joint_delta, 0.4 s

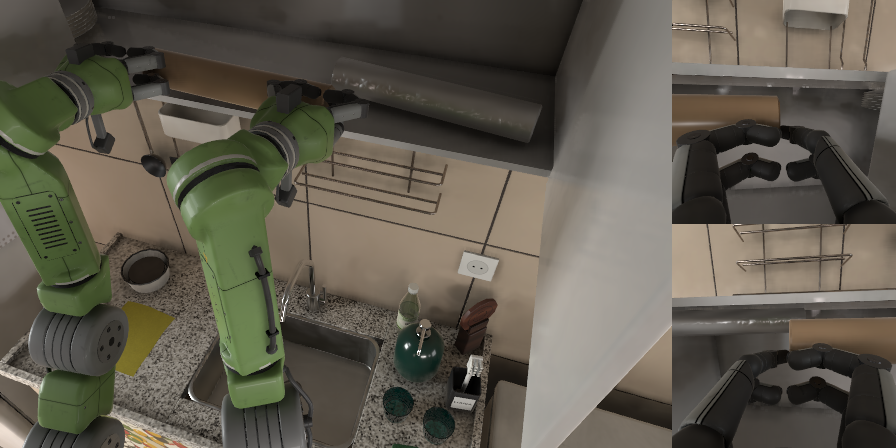R joints -30 101 29 37 112 109 62, 650 -32 1829, 98 -8 -17, 8 100 0, 0, tips 0 1 146, 18 11 109, -18 11 109, -18 -11 109. L joints 8 100 29 45 145 115 51, 668 267 1829, 98 8 -17, -9 100 0, 0, tips 0 -1 147, 18 -11 108, -18 -11 108, -18 11 108. Torso joints 827. Camera 136 -211 2155, 66 22 -72, 32 -95 0

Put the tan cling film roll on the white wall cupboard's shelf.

R507552401464544402593500t500504498i500500500m500500501r500500501 L514540409465585374554500t500495498i500500500m500500500r500500500
